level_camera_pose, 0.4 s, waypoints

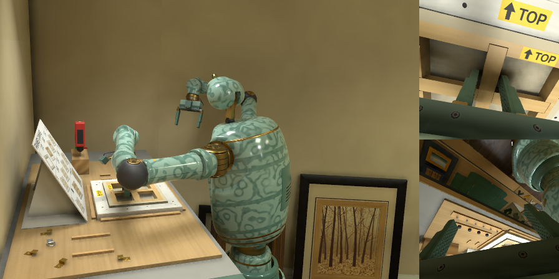R -94 368 1958, -13 92 -37, 94 0 -34, 110. L -286 529 1378, 1 100 -1, -35 1 94, 34. Base. Camera 1450, 1 22 98, 100 -5 0
R477592740487592463594500466110 L429632594501600499465501594034 B500500500

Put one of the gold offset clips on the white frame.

R476592740 L429631594500600500465501594036
